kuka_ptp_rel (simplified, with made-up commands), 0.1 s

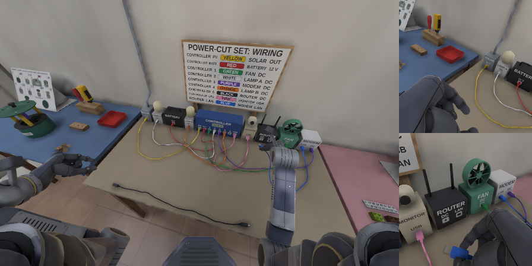R joints 22 11 -8 108 -9 -71 62, 531 -328 132, 52 25 -82, 44 -90 0, 4, tips 16 33 124, 16 59 125, 6 45 63, -10 43 56, -22 41 52. L joints 51 21 19 124 52 -113 20, 359 382 260, 45 -56 -70, -78 -62 0, 11, tips 15 -28 125, 15 -65 126, 6 -43 74, -10 -40 66, -22 -39 60. Torso joints 608. Base. Head 0 46. Camera 112 0 671, 70 0 -72, 0 -100 0

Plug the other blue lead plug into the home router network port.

R: PTP_REL {A1 -0.50, A2 1.47, A3 0.30, A4 -2.43, A5 -3.19, A6 -0.20, A7 4.17}
R: GRIP(0.0)
L: GRIP(11.3)
